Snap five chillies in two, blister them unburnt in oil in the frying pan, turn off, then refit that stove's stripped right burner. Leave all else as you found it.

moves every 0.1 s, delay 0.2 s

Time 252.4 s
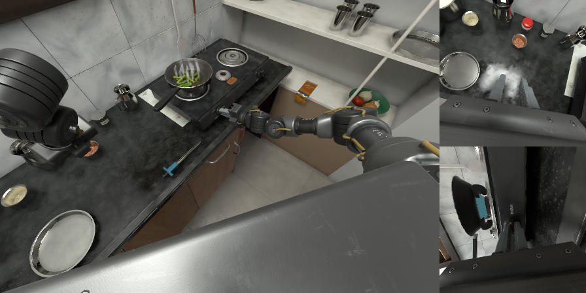C558 R500655398427533560536593492009e596598329 L401603313458586527554500584031e389500287 E483558

hold
hold
hold
hold
hold
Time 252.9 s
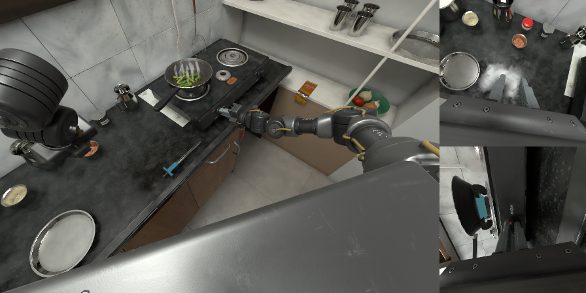C558 R500655398427533560536593492009e596598329 L401603313458586527554500584031e389500287 E483558

hold
hold
hold
hold
hold
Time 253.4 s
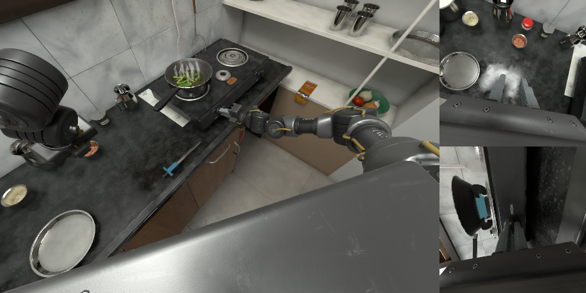C558 R500655398427533560536593492009e596598329 L401603313458586527554500584031e389500287 E483558

hold
hold
hold
hold
hold
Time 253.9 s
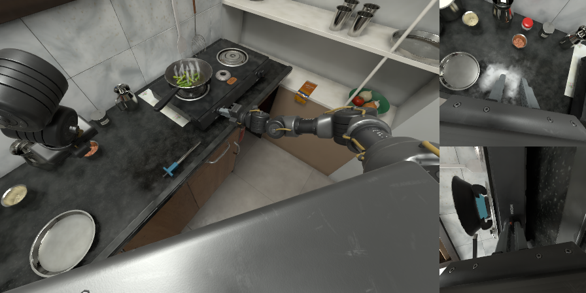C558 R500655398427533560536593492009e596598329 L401603313458586527554500584031e389500287 E483558

hold
hold
hold
hold
hold
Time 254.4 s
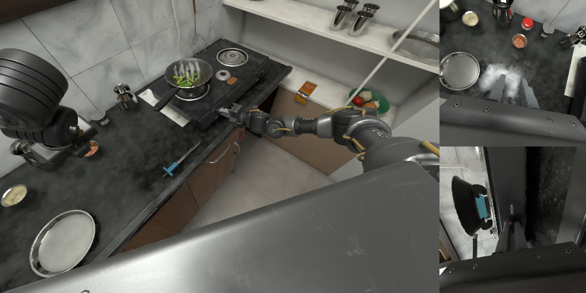C558 R500655398427533560536593492009e596598329 L401603313458586527554500584031e389500287 E483558

hold
hold
hold
hold
hold
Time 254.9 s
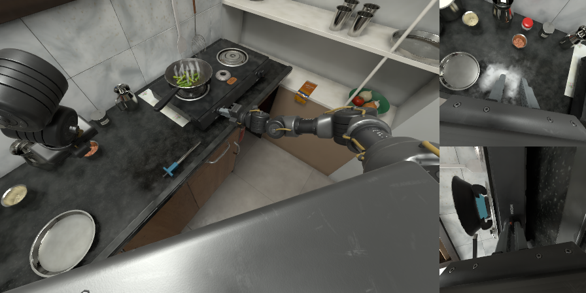C558 R500655398427533560536593492009e596598329 L401603313458586527554500584031e389500287 E483558

hold
hold
hold
hold
hold
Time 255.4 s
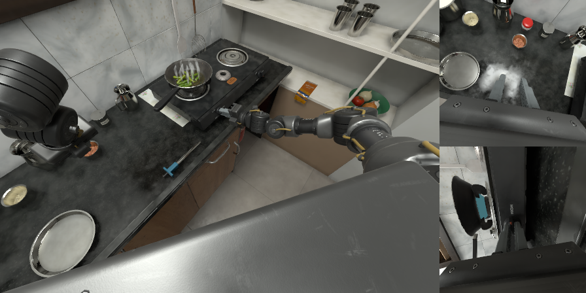C558 R500655398427533560536593492009e596598329 L401603313458586527554500584031e389500287 E483558

hold
hold
hold
hold
hold
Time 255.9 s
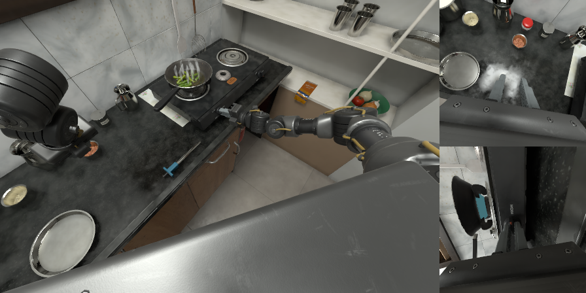C558 R500655398427533560536593492009e596598329 L401603313458586527554500584031e389500287 E483558

hold
hold
hold
hold
hold
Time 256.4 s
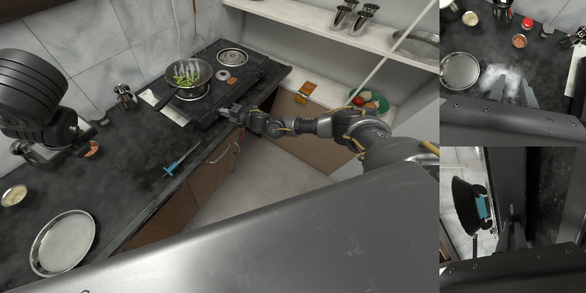C558 R500655398427533560536593492009e596598329 L401603313458586527554500584031e389500287 E483558

hold
hold
hold
hold
hold
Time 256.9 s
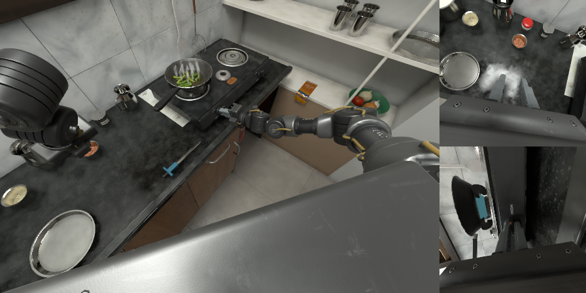C558 R500655398427533560536593492009e596598329 L401603313458586527554500584031e389500287 E483558

hold
hold
hold
hold
hold
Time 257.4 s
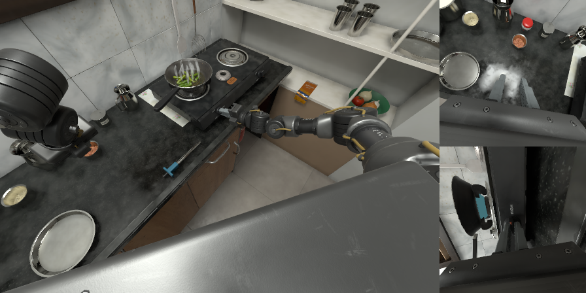C558 R500655398427533560536593492009e596598329 L401603313458586527554500584031e389500287 E483558

hold
hold
hold
hold
hold
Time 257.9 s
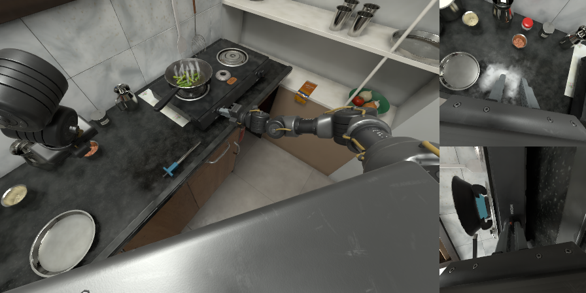C558 R500655398427533560536593492009e596598329 L401603313458586527554500584031e389500287 E483558

hold
hold
hold
hold
hold
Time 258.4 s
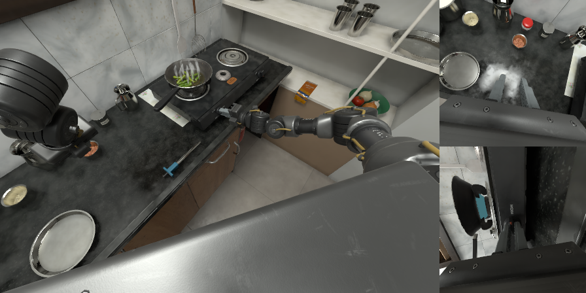C558 R500655398427533560536593492009e596598329 L401603313458586527554500584031e389500287 E483558

hold
hold
hold
hold
hold
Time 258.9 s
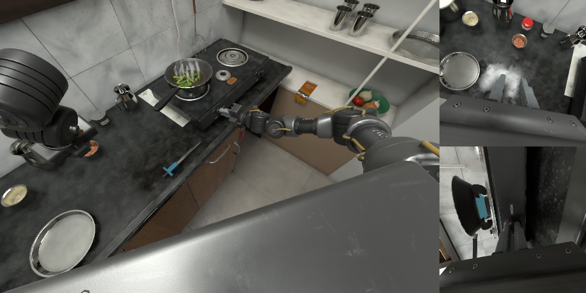C558 R500655398427533560536593492009e596598329 L401603313458586527554500584031e389500287 E483558

hold
hold
hold
hold
hold
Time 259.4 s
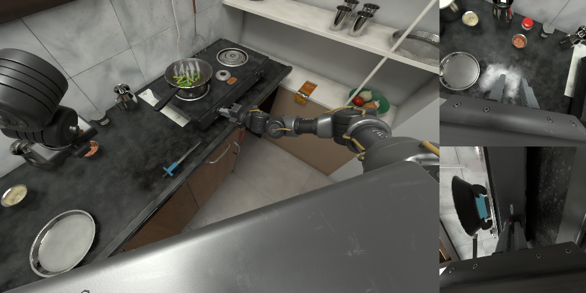C558 R500655398427533560536593492009e596598329 L401603313458586527554500584031e389500287 E483558

hold
hold
hold
hold
hold
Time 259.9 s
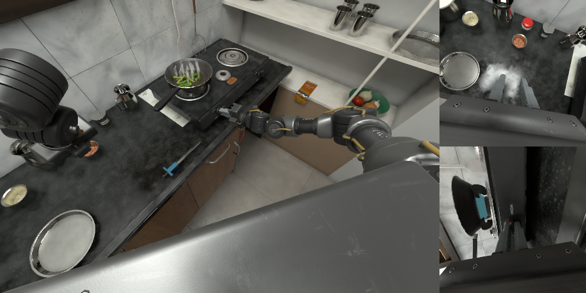C558 R500655398427533560536593492009e596598329 L401603313458586527554500584031e389500287 E483558

hold
hold
hold
hold
hold
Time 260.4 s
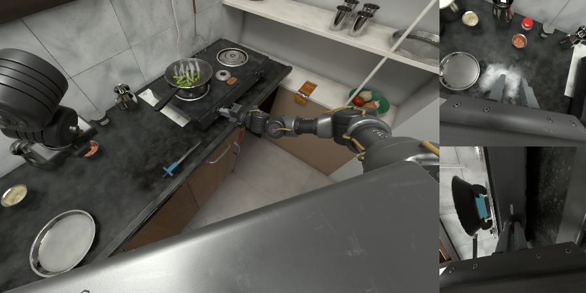C558 R500655398427533560536593492009e596598329 L401603313458586527554500584031e389500287 E483558

hold
hold
hold
hold
hold
